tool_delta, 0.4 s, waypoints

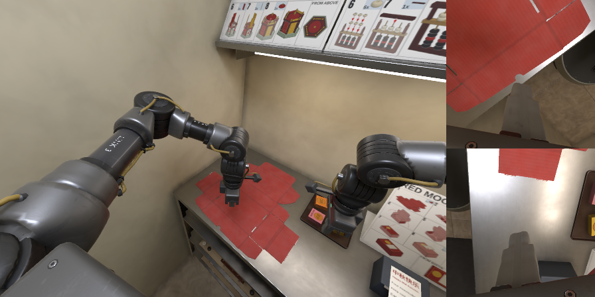R 310 510 256, 0 100 -1, 42 1 91, 0. L 34 582 394, 0 100 0, -9 0 -100, 0. Base. Head 25 38. Camera 1616, 0 62 79, 100 0 0

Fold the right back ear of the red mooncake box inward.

R459508573499500541500
